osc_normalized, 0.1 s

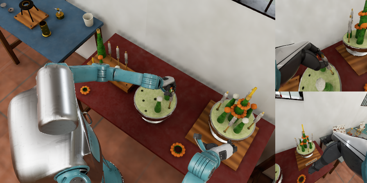R 573 -236 552, 17 55 -82, 96 -29 0, 96, tips 15 -12 123, 21 106 124, 4 106 125. L 585 150 317, 22 -27 -94, -80 -60 -2, 1, tips 20 -32 124, 23 -55 126, 5 -40 64. Camera 165 -466 1533, 18 48 -86, 94 -33 1

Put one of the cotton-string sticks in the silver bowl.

[0.000, 0.000, 0.000, 0.000, 0.000, 0.000, -1.00, 0.000, 0.000, 0.000, 0.000, 0.000, 0.000, 0.000, 0.000, 0.000, 0.000, 0.000, 0.000, 0.000, 0.000, 0.000, 1.00, -0.001, 0.036, 0.012, 0.007, -0.048, 0.014, 0.000, 0.000, 0.000]
